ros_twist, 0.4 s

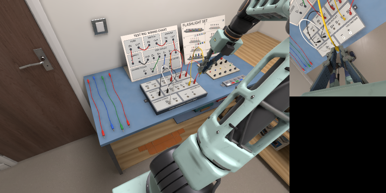R 383 -382 259, 22 17 -96, -37 -90 -25, 11. Base. Camera -9 103 684, 61 -27 -75, -41 -91 0

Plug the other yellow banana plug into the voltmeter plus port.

twist: {linear: {x: -0.006, y: -0.142, z: -0.067}, angular: {x: -0.45, y: -0.66, z: 0.50}}
gripper: {position: 0.000}
cmd_vel: {linear: {x: 0.000, y: 0.000}, angular: {z: 0.000}}
